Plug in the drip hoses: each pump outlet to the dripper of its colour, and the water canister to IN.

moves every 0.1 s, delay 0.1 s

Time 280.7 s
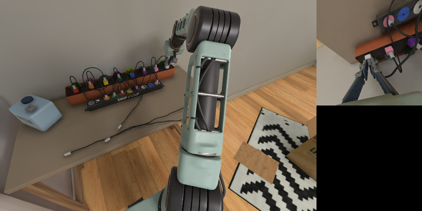C546 R515614453485584552404501472011e529529332

hold
hold
R500498500501500500513
hold
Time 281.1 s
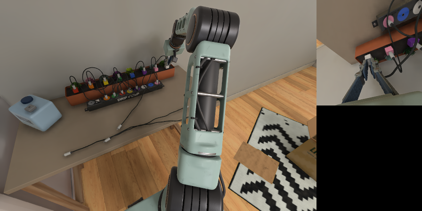C546 R515614452486585551404501472011e528529332

hold
hold
R501495496
R503484489499500500500
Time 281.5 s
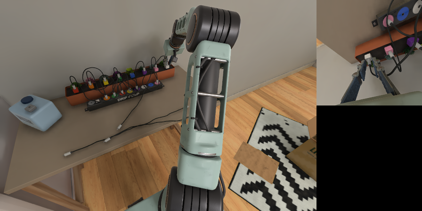C546 R515613452486584552404501472024e528529332

R503472480495502500500
R502463472489504501500
R496464466484506502500
R489470460482506502500
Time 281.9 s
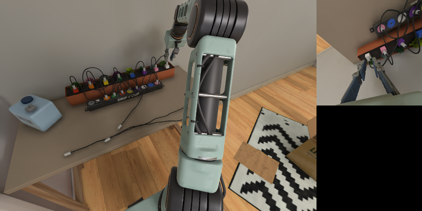C546 R515598441487591540403496477024e526522325

R482479456482506502500
R477486455482507501500
R474491455481507501500
R472496455481506502500
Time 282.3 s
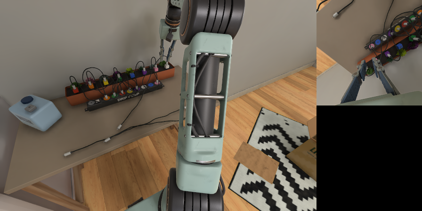C546 R507591424487597519401490488024e522520322

R472499456481506502500
R470501456481507502500
R469503457482507502500
R469504456482506502500
